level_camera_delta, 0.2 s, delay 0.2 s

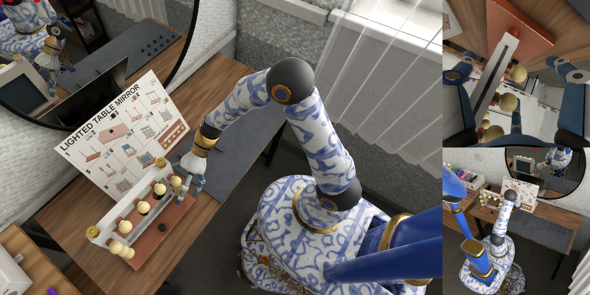R -137 804 303, -44 67 -60, 81 0 -59, 122, tips 0 -80 146, 54 31 147, -56 32 147. Base. Camera 905, 0 86 51, 100 0 0

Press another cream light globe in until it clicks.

R500458499500500500506t500502500i505503499m496502500 B500500500
